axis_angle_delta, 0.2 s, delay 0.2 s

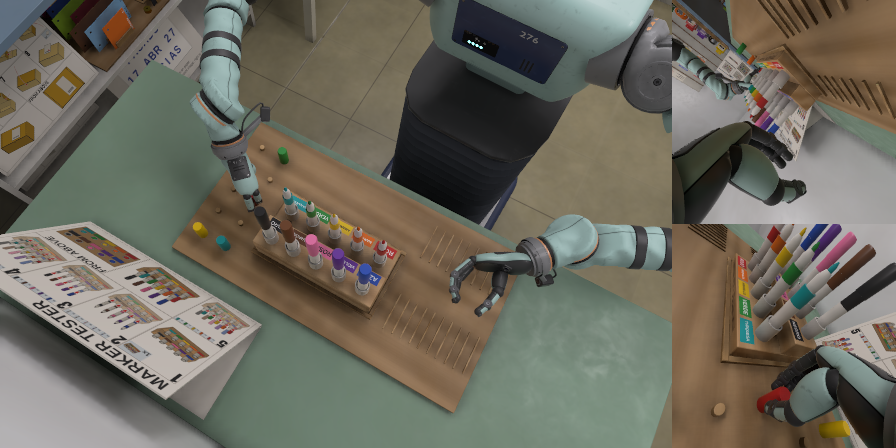R 527 -276 44, 0 -1 -100, 67 75 0, 13, tips 13 25 105, 18 49 106, 4 52 105. L 518 168 148, 100 0 1, 0 100 7, 26, tips 13 -20 105, 18 -59 105, 4 -59 106. Base. Camera 747 77 922, -28 -20 -94, -54 84 -2

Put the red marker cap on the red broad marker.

right position: -2.0 0.5 4.0; gripper: 0.0; thumb: 0.1 0.6 -0.1; index: -0.1 -0.6 -0.1; middle: 0.0 -0.1 -0.1
left position: 0.0 0.0 0.0; gripper: 2.7; thumb: 0.0 0.0 0.0; index: 0.0 0.0 0.0
base: 0.0 0.0 0.0
